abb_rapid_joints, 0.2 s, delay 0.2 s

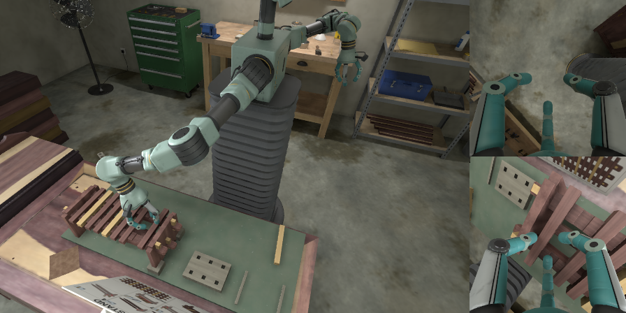R joints 143 98 61 73 -50 -108 42, -164 -658 172, 41 -3 -91, -91 -2 -41, 43, tips 0 -28 147, 25 14 147, -28 16 147. L joints 101 59 -81 137 -123 113 -57, 385 238 425, 26 -5 -97, -14 -99 2, 59, tips 0 37 146, 33 -19 147, -33 -19 147. Torso joints 484. Base. Camera 293 -1054 969, -25 70 -67, 93 36 3
T_ROB_R: MoveAbsJ [142.8,98.3,61.5,73.4,-49.7,-107.8,42.3], vmax, fine, tool0;
T_ROB_R: g_MoveTo 43.4;
T_ROB_R: Set_thumb [0.0,-28.3,147.0];
T_ROB_R: Set_index [24.7,14.0,146.5];
T_ROB_R: Set_middle [-28.2,16.1,147.2];
T_ROB_L: MoveAbsJ [101.1,59.5,-80.9,137.4,-123.4,112.9,-56.6], vmax, fine, tool0;
T_ROB_L: g_MoveTo 59.3;
T_ROB_L: Set_thumb [0.0,37.3,146.2];
T_ROB_L: Set_index [32.8,-18.8,146.7];
T_ROB_L: Set_middle [-32.8,-18.8,146.7];
Set_torso [483.8];
Set_base [0.0,0.0,0.0];

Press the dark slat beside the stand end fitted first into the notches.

T_ROB_R: MoveAbsJ [146.5,93.7,64.4,107.4,-30.3,-112.2,6.0], vmax, fine, tool0;
T_ROB_R: g_MoveTo 42.1;
T_ROB_R: Set_thumb [0.0,-28.6,147.0];
T_ROB_R: Set_index [25.2,14.2,146.5];
T_ROB_R: Set_middle [-26.0,15.1,146.5];
T_ROB_L: MoveAbsJ [101.1,59.4,-80.9,137.5,-123.4,112.9,-56.5], vmax, fine, tool0;
T_ROB_L: g_MoveTo 59.7;
T_ROB_L: Set_thumb [0.0,37.5,146.3];
T_ROB_L: Set_index [32.9,-18.8,146.8];
T_ROB_L: Set_middle [-32.9,-18.8,146.8];
Set_base [0.1,0.1,0.0];
